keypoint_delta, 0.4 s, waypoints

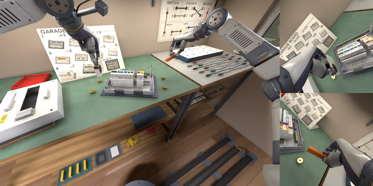R 200 193 566, -17 97 18, -69 -25 68, 6, tips 14 36 124, 24 56 126, 6 58 125, -10 43 56, -22 42 51. L -192 162 409, 1 100 0, 10 0 -99, 24, tips 16 -22 124, 14 -76 125, 6 -45 62, -10 -43 55, -22 -42 50. Base. Head -2 41. Camera 336, 0 66 75, 100 0 0

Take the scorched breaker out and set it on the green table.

R500500500496498503504501495t503518493i498491497m499494497r500500500l501499501 L350517454501501516496501485t501481495i502519496m500500501r500500500l501500500
